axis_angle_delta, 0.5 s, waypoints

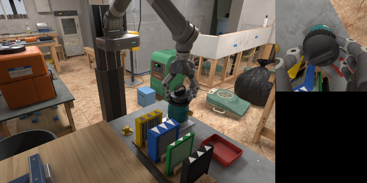R 719 -35 170, 1 0 -100, 66 75 1, 80, tips 0 -53 176, 30 41 178, 0 51 178, -30 42 178. Camera 1155 -592 536, -73 52 -45, 59 80 -4

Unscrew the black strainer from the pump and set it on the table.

position: 0.0 -0.2 0.2; rotation: 0.00 0.00 1.00 59.6; gripper: 6.5; thumb: 0.0 3.1 -0.6; index: 0.0 -1.6 -0.3; middle: 0.0 -2.2 -0.3; ring: 0.0 -1.7 -0.3
